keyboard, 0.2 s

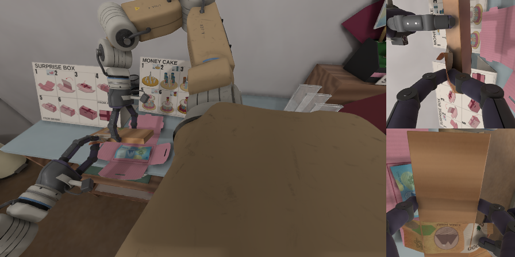R -228 331 292, -7 91 -42, -14 -42 -89, 70, tips 0 -47 146, 0 39 146. L -301 319 244, 15 9 98, -1 100 -9, 0, tips 0 2 145, 0 -8 147. Base. Head -80 46. Camera 1345, 0 73 69, 100 0 0

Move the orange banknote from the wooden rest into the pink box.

R> x15 L> s1
